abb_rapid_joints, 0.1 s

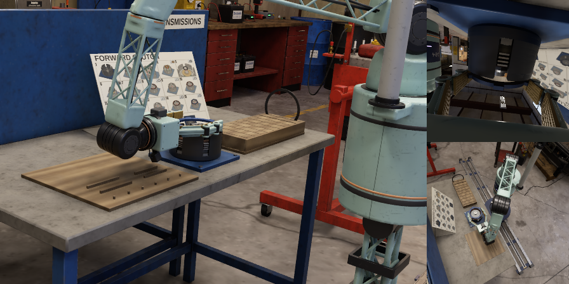R joints -50 75 95 -41 98 -7, 529 246 106, 0 -100 0, 100 0 0, 139. Torso joints 241. Camera -522 1673 535, 55 -79 -27, -81 -59 8
MoveAbsJ [-49.6,75.1,94.6,-41.0,97.6,-6.9], vmax, fine, tool0;
g_MoveTo 138.7;
Set_torso [240.8];

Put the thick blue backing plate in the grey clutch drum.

MoveAbsJ [-49.4,75.6,94.2,-41.1,97.4,-6.8], vmax, fine, tool0;
g_MoveTo 129.9;
